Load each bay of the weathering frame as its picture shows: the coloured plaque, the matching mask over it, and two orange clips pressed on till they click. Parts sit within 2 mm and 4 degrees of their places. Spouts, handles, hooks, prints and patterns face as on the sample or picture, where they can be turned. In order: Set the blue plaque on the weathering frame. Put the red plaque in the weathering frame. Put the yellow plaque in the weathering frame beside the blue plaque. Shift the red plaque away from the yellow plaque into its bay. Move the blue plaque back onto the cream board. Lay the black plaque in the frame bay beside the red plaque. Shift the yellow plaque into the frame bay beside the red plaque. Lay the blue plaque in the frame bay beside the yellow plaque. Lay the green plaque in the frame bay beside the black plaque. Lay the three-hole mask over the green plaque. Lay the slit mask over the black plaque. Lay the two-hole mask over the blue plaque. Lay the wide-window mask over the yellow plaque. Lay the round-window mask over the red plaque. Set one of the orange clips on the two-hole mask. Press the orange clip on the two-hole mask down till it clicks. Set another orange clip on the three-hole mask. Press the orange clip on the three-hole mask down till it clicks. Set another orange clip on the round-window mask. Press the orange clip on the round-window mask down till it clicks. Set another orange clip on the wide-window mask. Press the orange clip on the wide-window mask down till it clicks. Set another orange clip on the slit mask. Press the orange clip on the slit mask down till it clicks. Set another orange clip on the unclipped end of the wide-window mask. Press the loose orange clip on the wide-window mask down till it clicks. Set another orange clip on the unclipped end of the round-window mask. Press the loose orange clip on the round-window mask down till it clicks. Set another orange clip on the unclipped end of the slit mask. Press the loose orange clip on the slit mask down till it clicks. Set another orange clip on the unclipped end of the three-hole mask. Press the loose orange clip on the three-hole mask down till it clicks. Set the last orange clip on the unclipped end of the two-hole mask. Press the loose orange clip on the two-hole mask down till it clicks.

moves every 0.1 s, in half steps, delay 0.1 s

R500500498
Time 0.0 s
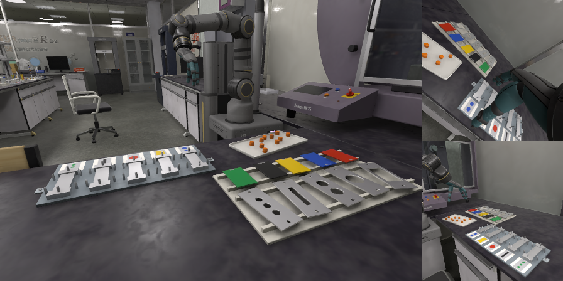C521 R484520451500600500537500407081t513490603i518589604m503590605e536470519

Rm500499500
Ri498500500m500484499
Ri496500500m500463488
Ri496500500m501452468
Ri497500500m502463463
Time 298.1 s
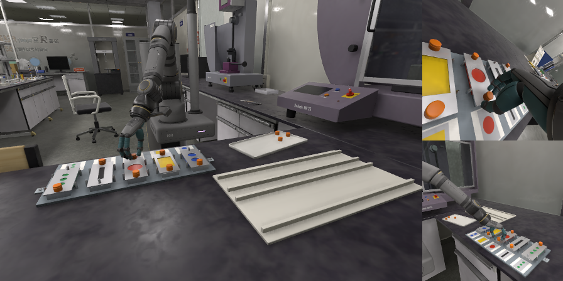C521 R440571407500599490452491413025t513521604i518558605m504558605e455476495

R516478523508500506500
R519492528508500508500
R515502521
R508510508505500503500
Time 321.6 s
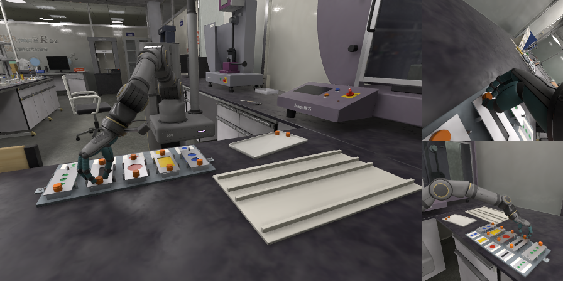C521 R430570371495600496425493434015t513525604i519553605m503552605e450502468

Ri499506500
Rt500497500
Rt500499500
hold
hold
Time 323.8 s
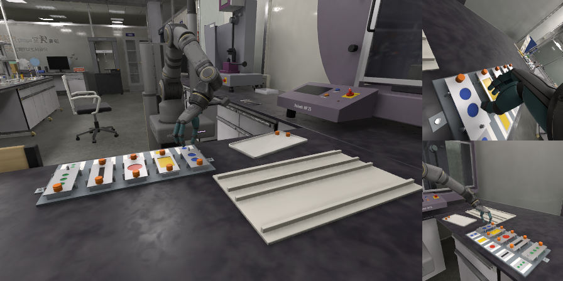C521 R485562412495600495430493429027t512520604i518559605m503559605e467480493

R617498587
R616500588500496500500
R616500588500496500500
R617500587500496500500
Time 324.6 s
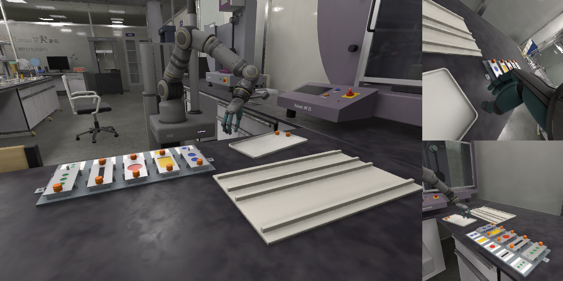C521 R522562440495600494433493426027t512520604i518559605m503559605e479482498

R616500588500494500500
R617500587
R617500587500496500500
R617500587500496498500e576556525
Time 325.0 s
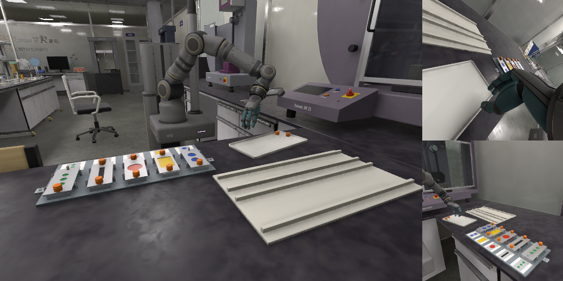C521 R541562454495600495435493424027t512520604i518559605m503559605e489487499

R616500588500496498500e578566533
R613506586500494498500e579576539
R608514583
R589526569500496500500
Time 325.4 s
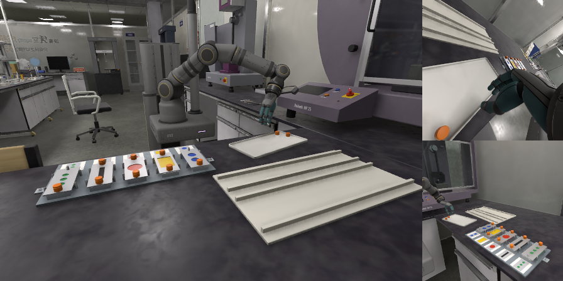C521 R559562467495600494437493423027t512520604i518559605m503559605e501497503

R563536549
R536538529
R517532512
R505522505
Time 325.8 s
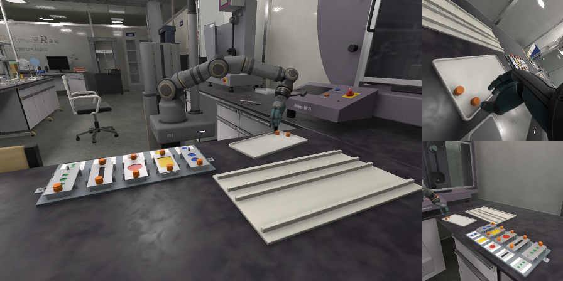C521 R571567477495600494438492422027t512520604i518559605m503559605e510510509

hold
hold
hold
hold
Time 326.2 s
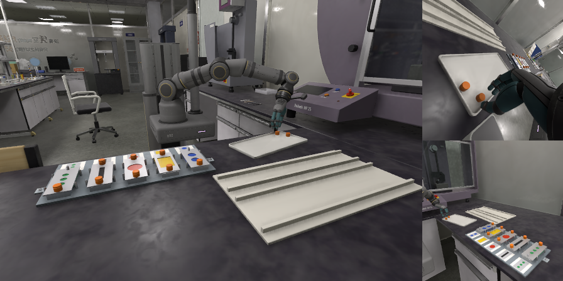C521 R572570477495600494438493422027t512520604i518559605m503559605e511512509

hold
hold
hold
R497498497
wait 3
R497514495
R498528490502500500500
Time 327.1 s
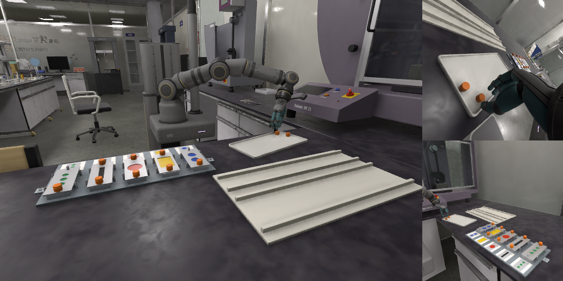C521 R572570477495600494438493422027t512520604i518559605m503559605e511512509

R498536490
R498532492
R497520497
hold
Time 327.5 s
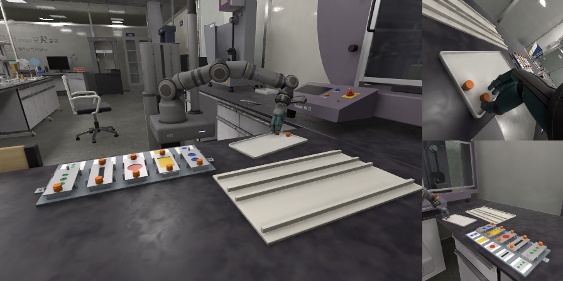C521 R572575476496600495438493422027t512520604i518559605m503559605e511514508

hold
hold
hold
Rt500503500i500497500m501497500
Rt500505500i500495500m501495500
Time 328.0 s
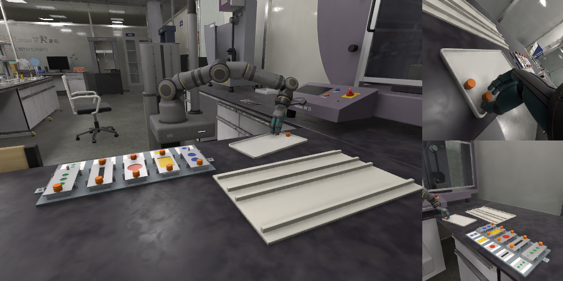C521 R572576476496600495438493422027t512520604i518559605m503559605e512514508

Ri500495500m500495500
Rt500504500i500494500m500495500
Rt500504500i500494500m500495500
Rm500496500
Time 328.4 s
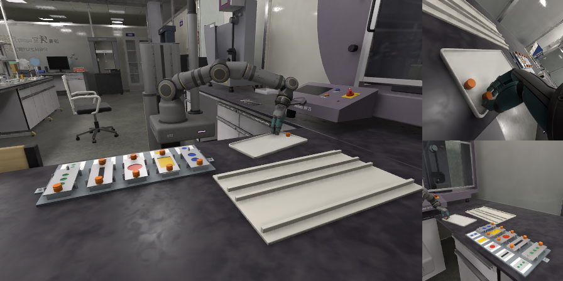C521 R572576476496600495438493422016t512525604i518553606m503553605e512514508

Rt500501499i500498499m500499499
R500500498t501506498i500496498m500499499
Rt502510497i500493498m500498499
Rt502512497i500493498m500498499
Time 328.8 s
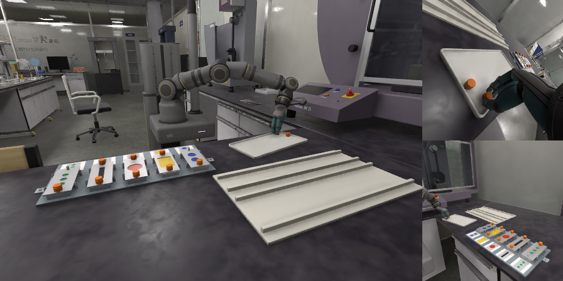C521 R572576476496600495438493422012t512526604i518551605m504550605e512514508

R498494499i499492497m500497499
R498468499t501511497i499491497m500497499
R490440494
R462424480500504500500m500497499
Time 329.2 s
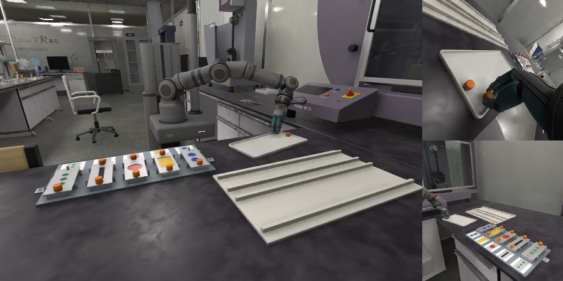C521 R572574476496600495438493422010t513527604i518551605m503549605e511514508

R428422464500508500500t502512497i499491497
R395442449500510500500
R375464440500512500500t502512496e414392475
R365484434500512500500
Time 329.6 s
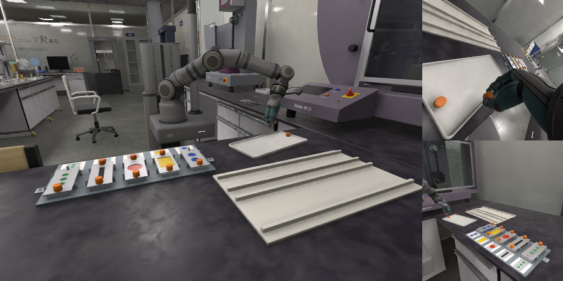C521 R561563470496600495435493424010t512527604i517551605m503549605e504501504

R361494433500512500500
R361498433500512502500
R361498433500512502500
R361498433500512502500
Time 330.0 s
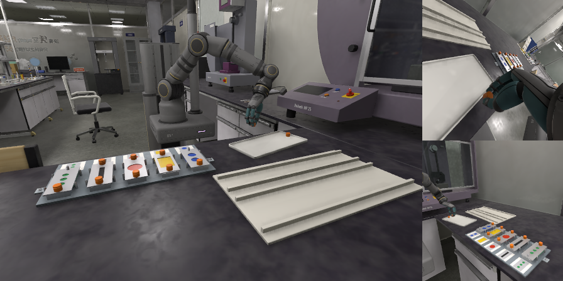C521 R540562460496600495431493428010t513528604i517551605m503549605e490487502

R361498433500512502500
R360498431500514500500
R362500430500512500500
R362500432500512500500
